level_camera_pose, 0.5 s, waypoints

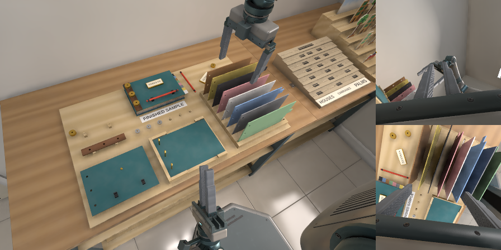R 188 452 515, 0 100 0, 64 0 -77, 128. L 83 539 192, -9 -68 73, 33 -71 -62, 20. Base. Camera 695, 5 84 53, 100 -6 0
R547613379500600500564500423128 L521635298491432573533429438020 B500500500

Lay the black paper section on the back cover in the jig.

R545618380500600500547500412128 L521635298491432573534429438020 B500501500
